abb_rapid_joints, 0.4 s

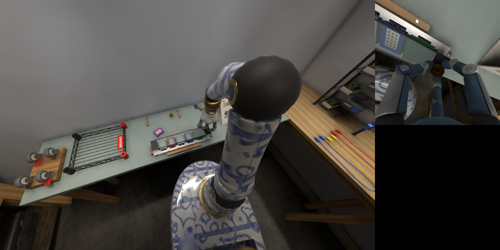R joints -7 10 -13 128 3 42 73, 397 -29 79, 1 -1 -100, 16 -99 1, 19, tips 0 -18 145, 16 9 145, -15 8 145. Torso joints 519. Base. Camera 12 140 673, 57 -9 -81, -15 -99 0
MoveAbsJ [-7.3,9.7,-12.9,128.4,2.7,41.7,73.1], vmax, fine, tool0;
g_MoveTo 19.5;
Set_thumb [0.0,-17.8,145.1];
Set_index [15.9,9.2,145.1];
Set_middle [-15.1,8.0,145.3];
Set_torso [519.2];
Set_base [0.0,0.0,0.0];

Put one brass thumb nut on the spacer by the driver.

MoveAbsJ [-2.8,9.3,-8.4,128.6,1.7,41.9,36.7], vmax, fine, tool0;
g_MoveTo 4.5;
Set_thumb [1.0,-6.9,140.2];
Set_index [3.2,-0.3,137.4];
Set_middle [-5.4,2.0,140.3];
Set_base [0.1,0.0,0.0];
